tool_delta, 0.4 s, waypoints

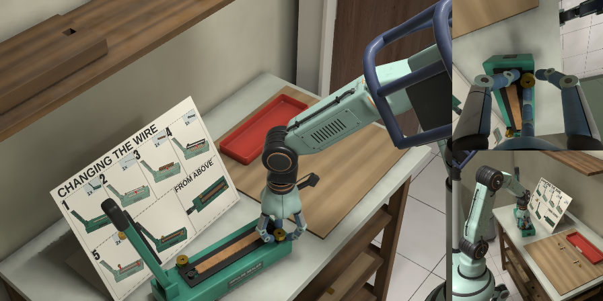R 73 1128 972, 0 100 0, 5 0 -100, 32, tips 0 -24 147, 20 12 146, -22 12 147. Base. Camera 1214, -3 67 74, 100 4 0

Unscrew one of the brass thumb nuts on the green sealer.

R500500500499500602501t500500500i500500500m500500499 B500500500
